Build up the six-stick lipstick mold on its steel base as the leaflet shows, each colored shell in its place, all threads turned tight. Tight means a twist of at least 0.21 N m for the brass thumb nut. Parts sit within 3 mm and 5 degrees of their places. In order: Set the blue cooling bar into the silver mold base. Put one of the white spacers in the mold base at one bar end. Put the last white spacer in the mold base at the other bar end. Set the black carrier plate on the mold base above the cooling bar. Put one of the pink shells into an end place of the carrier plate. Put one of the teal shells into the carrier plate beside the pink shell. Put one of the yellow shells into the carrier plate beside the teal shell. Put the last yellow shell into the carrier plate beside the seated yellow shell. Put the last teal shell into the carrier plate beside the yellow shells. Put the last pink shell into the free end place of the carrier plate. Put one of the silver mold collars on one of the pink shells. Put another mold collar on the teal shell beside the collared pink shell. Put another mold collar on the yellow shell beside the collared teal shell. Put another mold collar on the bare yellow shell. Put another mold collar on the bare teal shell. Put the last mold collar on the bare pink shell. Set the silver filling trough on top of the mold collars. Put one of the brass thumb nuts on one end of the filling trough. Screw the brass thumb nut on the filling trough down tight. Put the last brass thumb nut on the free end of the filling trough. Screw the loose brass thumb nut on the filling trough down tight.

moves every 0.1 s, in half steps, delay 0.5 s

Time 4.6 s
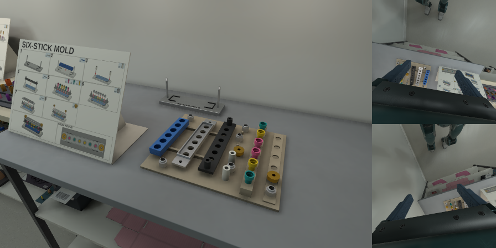C532 R501487237500600500413500549110e547450179 L448500315503600495408504538110e376455292

L447606501472416503500e431582495
L441604496470414506500e428580485
L436600494471414507500e430568477
L435594488472414511500e432560470
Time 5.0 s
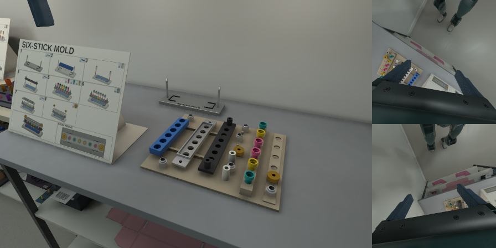C532 R501487237500600500413500549110e547450179 L443517318511598484401511497110e368469297

L434582486474420513500e435550465
L434574484477424514500e442538459
L438562483479432514500e448530460
L444552483481440513500e458522465
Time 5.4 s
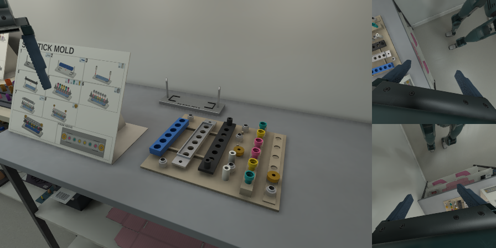C532 R501487237500600500413500549110e547449179 L433539319522594474420502440110e354486297

L453542485485452512500e465512470
L462532487488462509500e473508474
L473520490491474506500
L484510496497488503500
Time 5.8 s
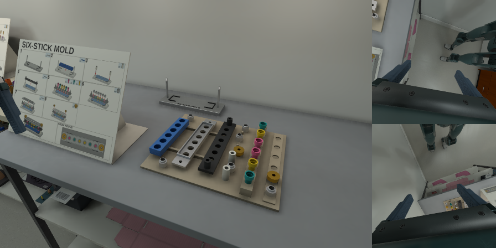C532 R501487237500600500413500549110e547450179 L419557316530591472467483407110e341496290

hold
hold
L502498500500500500500
hold
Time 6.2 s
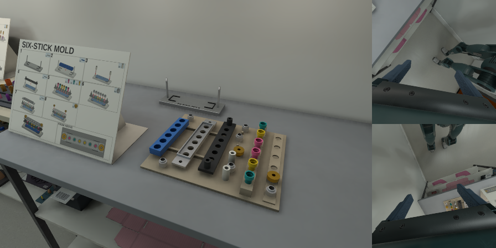C532 R501487237500600500413500549110e547450179 L408566313532591473507469405110e332500282

B500500499
B502502494
B504506486
B507511476
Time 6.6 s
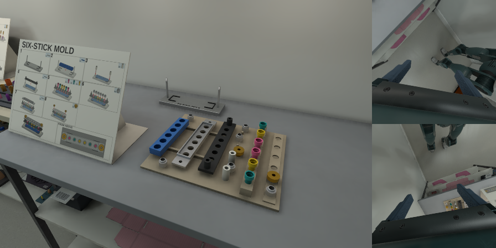C532 R501487237500600500413500549110e547450179 L407567313532591473510469406110e331500282

B509514467
B512517459
B515521451
B517524443
